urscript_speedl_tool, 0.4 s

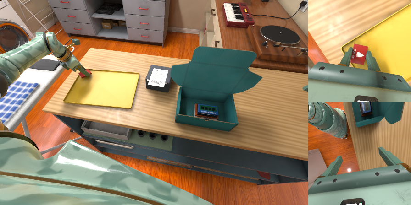R 446 298 197, -22 97 4, 19 0 98, 110. L -380 509 554, 24 95 22, 64 1 -77, 41. Base. Head 22 56. Camera 1384, 0 83 56, 100 0 0

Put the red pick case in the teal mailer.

speedl(in_tool([0.000, 0.000, 0.000, 0.00, 0.00, 0.00]), a=5) # right
rq_move(0) # right
speedl(in_tool([0.032, -0.002, -0.089, 0.00, 0.00, 0.00]), a=5) # left
rq_move(172) # left
set_base([0.000, 0.000, 0.000])
set_head([0.00, 0.00])
